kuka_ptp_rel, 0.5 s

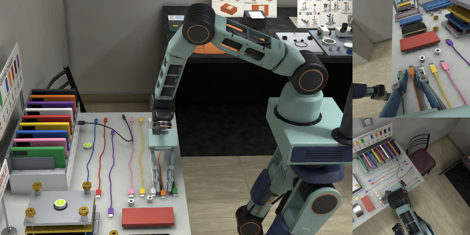R joints 0 61 -19 107 75 65 11, 454 75 23, -1 71 -70, 100 1 0, 23. Torso joints 419. Base. Camera 532 1285 1041, -8 -84 -53, -100 7 4

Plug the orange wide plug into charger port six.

PTP_REL {A1 0.04, A2 -1.44, A3 -0.12, A4 1.29, A5 0.14, A6 -0.04, A7 0.15}
GRIP(0.1)
